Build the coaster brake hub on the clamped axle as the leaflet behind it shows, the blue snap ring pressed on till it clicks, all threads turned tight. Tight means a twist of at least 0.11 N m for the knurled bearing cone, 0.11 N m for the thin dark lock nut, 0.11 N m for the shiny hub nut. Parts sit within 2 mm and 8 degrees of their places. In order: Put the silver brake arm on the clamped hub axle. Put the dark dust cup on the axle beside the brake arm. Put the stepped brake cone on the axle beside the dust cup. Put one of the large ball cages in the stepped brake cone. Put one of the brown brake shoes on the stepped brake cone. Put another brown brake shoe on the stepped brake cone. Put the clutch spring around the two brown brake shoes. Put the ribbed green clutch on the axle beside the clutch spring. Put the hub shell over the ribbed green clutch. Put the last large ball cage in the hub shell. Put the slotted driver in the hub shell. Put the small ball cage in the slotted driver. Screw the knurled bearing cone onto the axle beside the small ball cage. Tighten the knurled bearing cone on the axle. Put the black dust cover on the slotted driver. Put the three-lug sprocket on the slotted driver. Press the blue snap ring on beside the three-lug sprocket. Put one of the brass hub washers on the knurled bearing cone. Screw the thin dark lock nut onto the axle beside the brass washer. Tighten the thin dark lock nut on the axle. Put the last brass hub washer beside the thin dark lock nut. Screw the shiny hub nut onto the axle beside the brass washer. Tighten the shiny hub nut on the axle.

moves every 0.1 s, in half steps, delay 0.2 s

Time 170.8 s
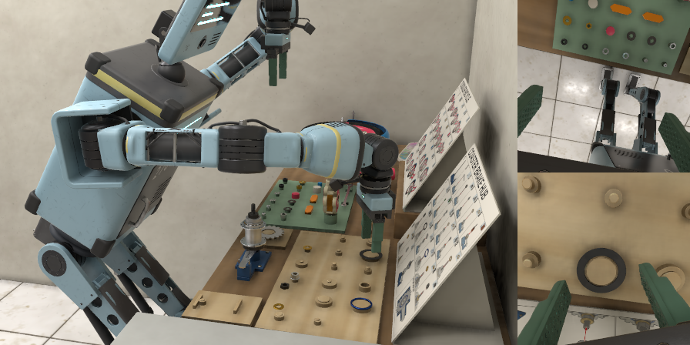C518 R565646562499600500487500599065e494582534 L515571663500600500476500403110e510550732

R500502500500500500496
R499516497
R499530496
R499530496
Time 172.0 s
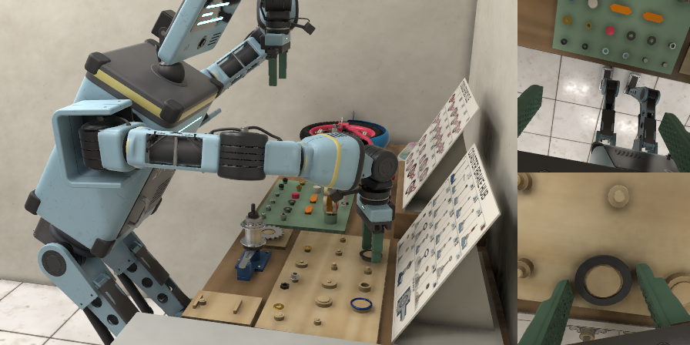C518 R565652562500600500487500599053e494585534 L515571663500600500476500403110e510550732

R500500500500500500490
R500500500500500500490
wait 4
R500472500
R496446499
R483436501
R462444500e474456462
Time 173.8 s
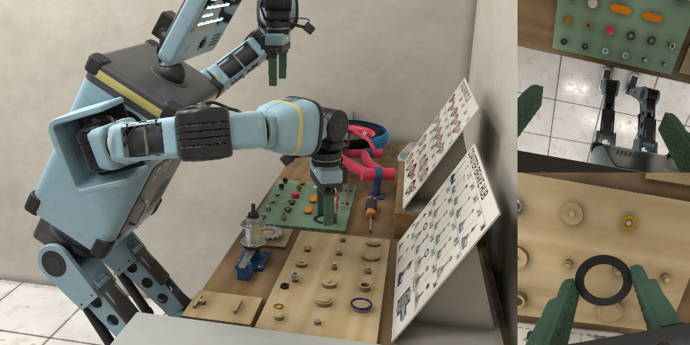C518 R536629561501600500487500599050e476568511 L515570663500600500476500403110e510550732

R395462500e438474463
R399464501
R413468502
R430480501
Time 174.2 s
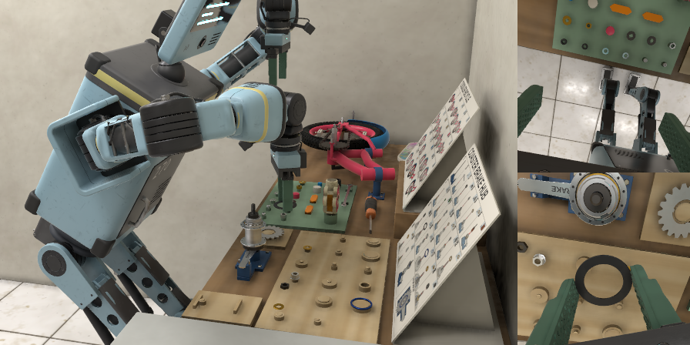C518 R513621561501600500487500599050e463562502 L515571663500600500476500403110e510550732

R460512500
R485540501
R497552501
R500548500
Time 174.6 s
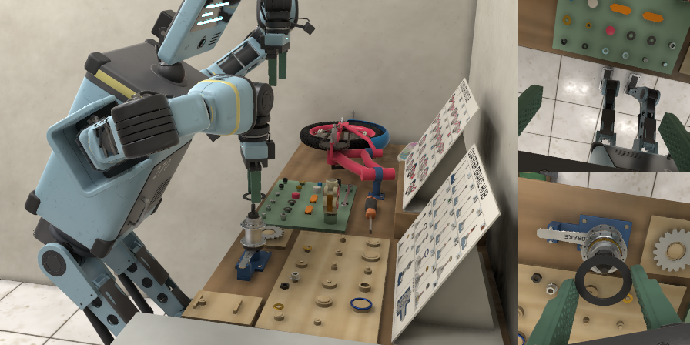C518 R499618561501600500486500599050e455561497 L515571663500600500476500403110e510550732

R500530500
hold
hold
hold
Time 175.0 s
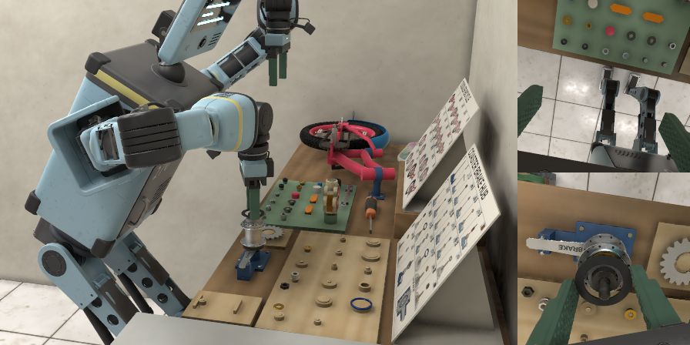C518 R499627561500600500487500599050e456566497 L515571663500600500476500403110e510550732

R502502501
R502506501
R502510501
R500510500
R500508500
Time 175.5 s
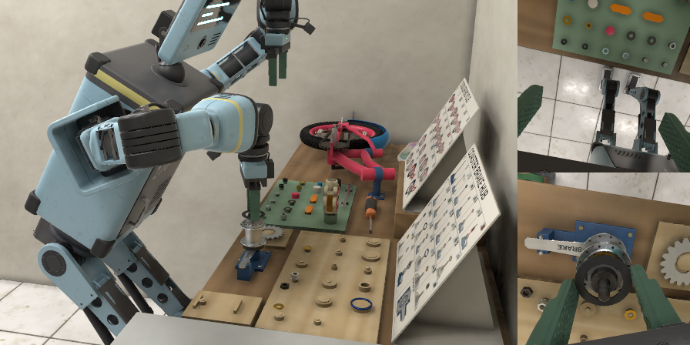C518 R499628562500600500487500599050e456566497 L515571663500600500476500403110e510550732

R500508500
R500510500e501496503
R500510500
R500506500
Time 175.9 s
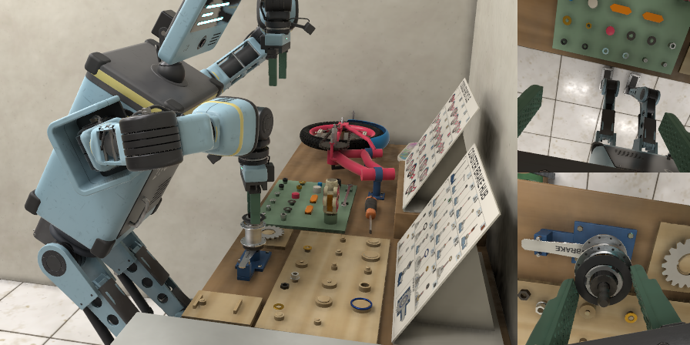C518 R499630562500600500487500599050e457567497 L515571663500600500476500403110e510550732

hold
hold
R500502500499500502511
hold
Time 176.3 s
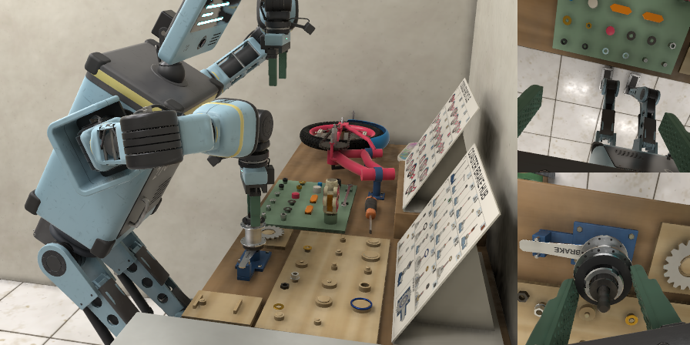C518 R499631562500600500486500599050e457566497 L515571663500600500476500403110e510550732

hold
hold
R500486500
R500462500
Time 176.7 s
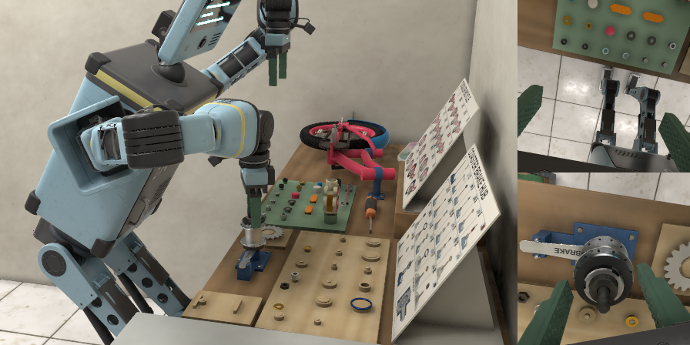C518 R499631562500600500486500599061e457567497 L515571663500600500476500403110e510550732

R501442504
R503434511
R508452528500492500507
R516486554500484500500e543478535
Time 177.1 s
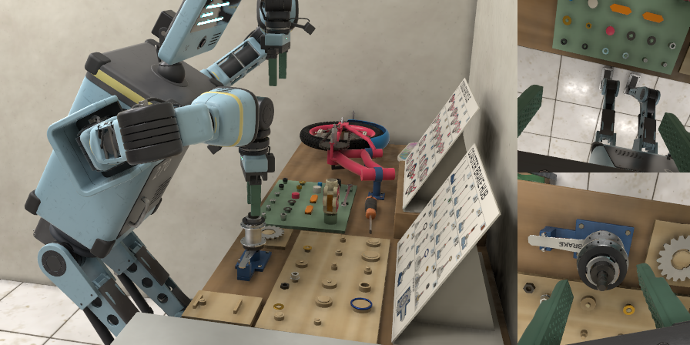C518 R499622562500600500487500599061e456564497 L515571663500600500476500403110e510550732

R522512576500478500514e566484550
R525526592500474500500e579492563
R526538595500472500508e581502570
R524554590502472501500
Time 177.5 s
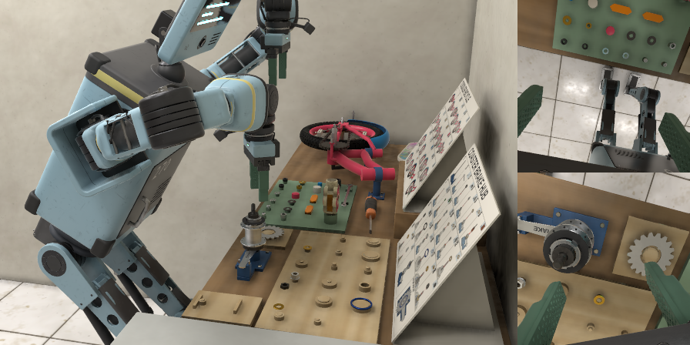C518 R503621578500600500472500596075e469559508 L515571663500600500476500403110e510550732

R518572567503472499505
R511590537501476498500
R505588516501482498500
R501570504500488500500
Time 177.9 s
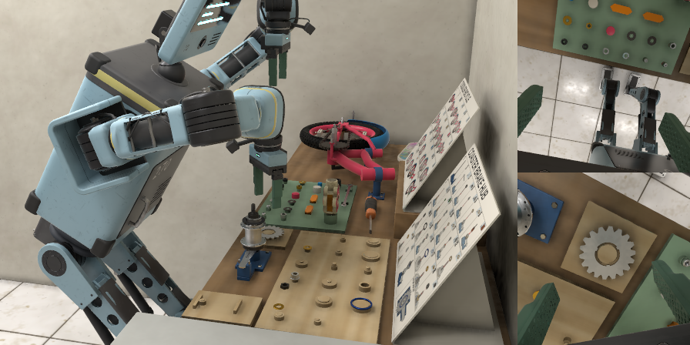C518 R507635592500600500453500588088e483565520 L515571663500600500476500403110e510550732

R500542500500492500500e508520502
R500518500e502504501
R500504500501500498503
hold
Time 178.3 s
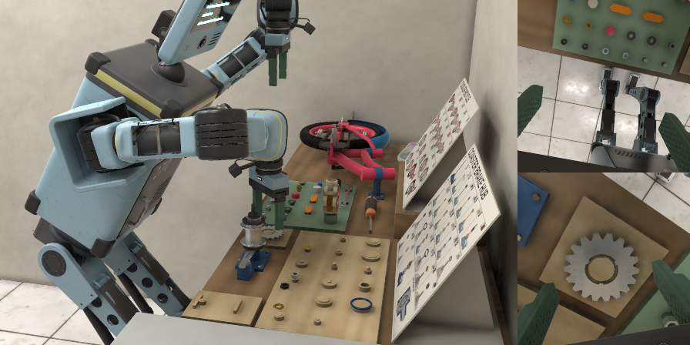C518 R507646593499600500448500585088e485571521 L515571663500600500476500403110e510550732

hold
hold
hold
R501518498500500500494
R499534496
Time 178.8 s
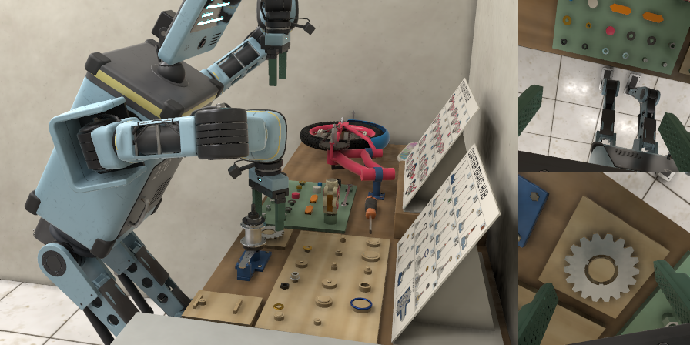C518 R507646593500600500448500585091e485571521 L515571663500600500476500403110e510550732

R499534496501500503500
R501522498
R500510500500500500500
hold
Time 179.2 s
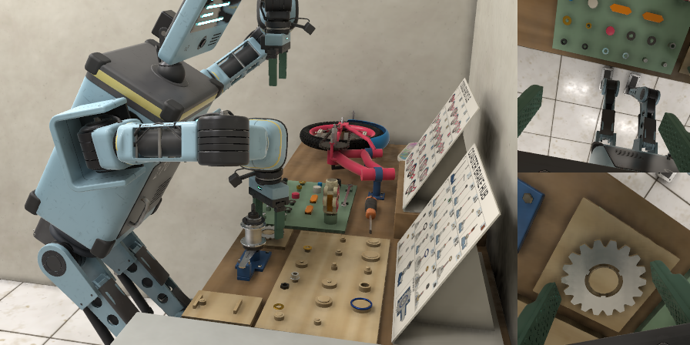C518 R507652592499600501448499585085e486575521 L515571663500600500476500403110e510550732

hold
R500500500500500500460
R500500500500500500460
R500500500500500500460
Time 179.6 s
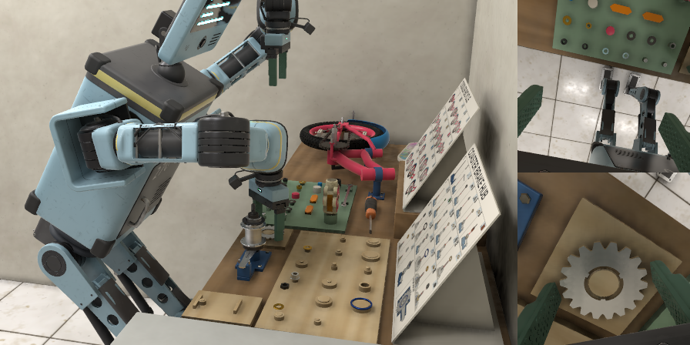C518 R507652592499600500448499585084e486575521 L515571663500600500476500403110e510550732

R500500500500500500490
R500500500500500500490
R500500500500500500490
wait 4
R500478500
R500450500
R502422501e485452495
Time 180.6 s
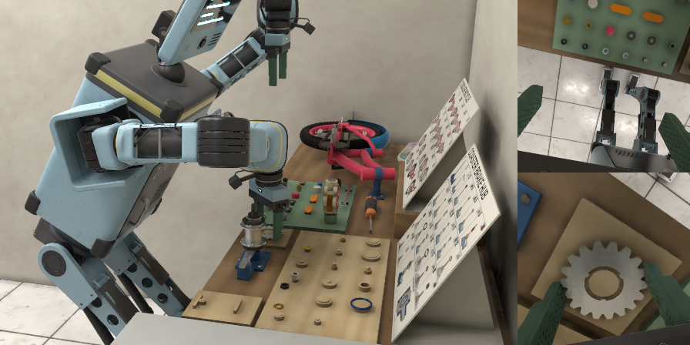C518 R507652592499600500448499585073e486575521 L515571663500600500476500403110e510550732

R500404500
R499396496
R497398489
R491418468
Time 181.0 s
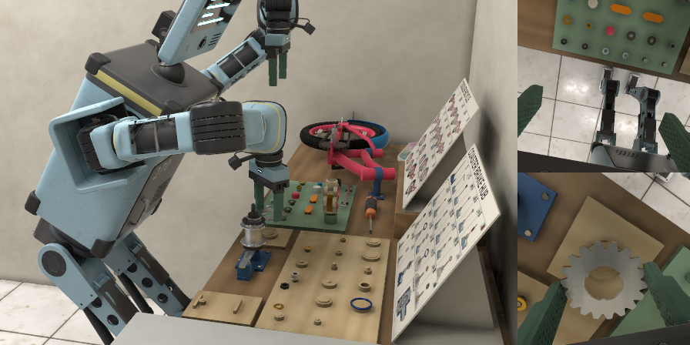C518 R507637592500600500448500585073e483566520 L515571663500600500476500403110e510550732

R484442445500498500500
R478470419e438496438
R472490405500498500500e425508428
R472500405499496502500e423516431
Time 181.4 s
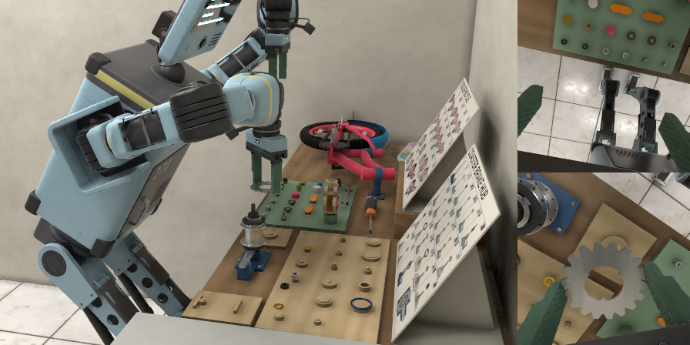C518 R505618583500600501447500585073e471559510 L515571663500600500476500403110e510550732

R475502414
R483514440
R489530467
R495540488
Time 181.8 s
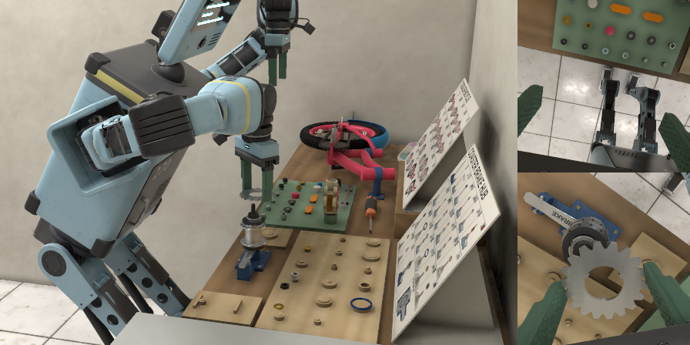C518 R500618566500600501446499584073e459562500 L515571663500600500476500403110e510550732

R499542497
R500528500
hold
hold
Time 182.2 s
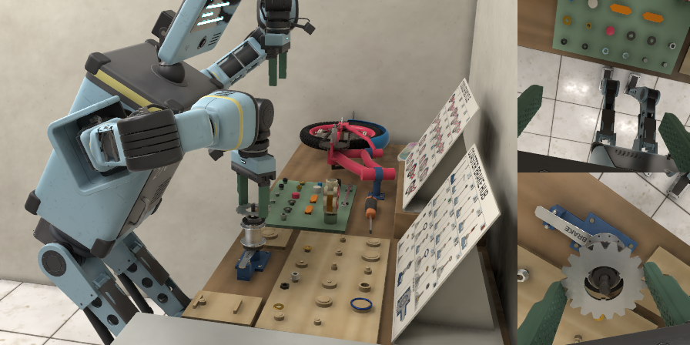C518 R498626561499600500446499584073e457567496 L515571663500600500476500403110e510550732

hold
R499502502501498498500
R499508502
R500510500
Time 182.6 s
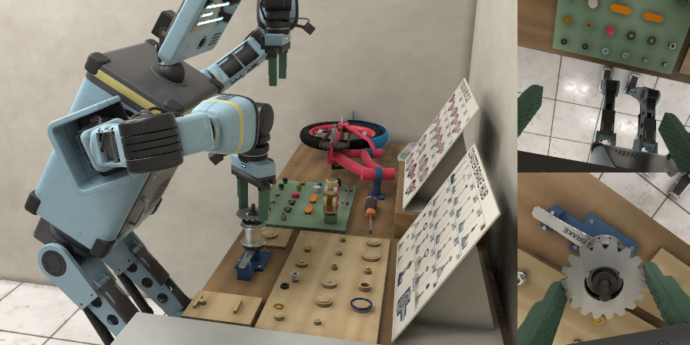C518 R498627561499600500445499584073e457568496 L515571663500600500476500403110e510550732

R500510500
R500510500
R500512500
R500510500
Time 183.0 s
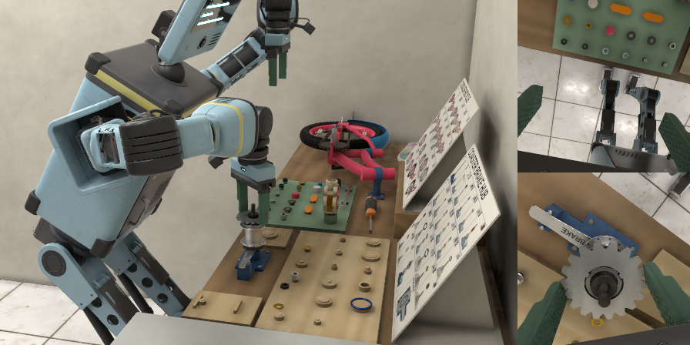C518 R498629562500600501445500583073e457569496 L515571663500600500476500403110e510550732

hold
hold
R500500500
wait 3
R500500500500500500513
hold
hold
